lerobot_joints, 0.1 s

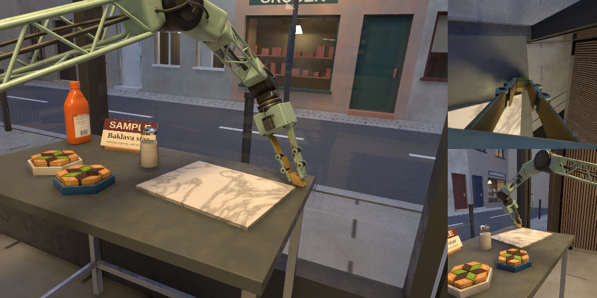R joints 14 65 55 -34 66 17, 993 -410 46, -14 -48 -86, -23 -83 50, 33. Torso joints 223. Base. Camera -41 -590 420, 88 39 -28, 42 -91 5
{"j1.pos": 13.7, "j2.pos": 64.9, "j3.pos": 54.8, "j4.pos": -33.6, "j5.pos": 65.6, "j6.pos": 17.4, "grip.pos": 19, "t1.pos": 222.5, "forward.pos": 0.0, "left.pos": 0.0, "turn_left.pos": 0.0}

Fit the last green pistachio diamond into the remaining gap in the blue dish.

{"j1.pos": 12.9, "j2.pos": 60.8, "j3.pos": 60.9, "j4.pos": -34.4, "j5.pos": 63.2, "j6.pos": 17.3, "grip.pos": 19, "t1.pos": 222.7, "forward.pos": 0.0, "left.pos": 0.0, "turn_left.pos": 0.0}
